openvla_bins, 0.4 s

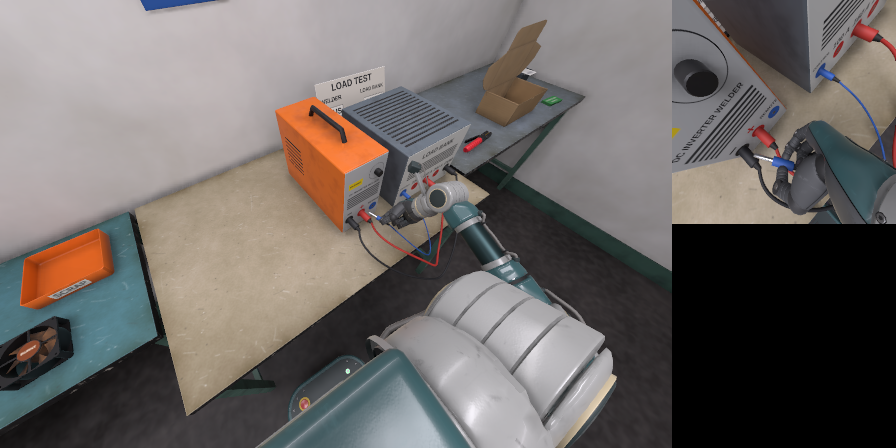R 136 -6 709, -78 49 39, 32 -23 92, 2, tips 18 34 107, 19 57 108, 6 45 63, -10 43 56, -22 42 51. Base. Head -32 55. Camera 678, 0 -58 -82

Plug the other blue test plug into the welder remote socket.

142 117 147 101 170 154 0 128 128 128 128 128 128 128 128 128 128 128 128 128 128 128 128 128 128 128 128
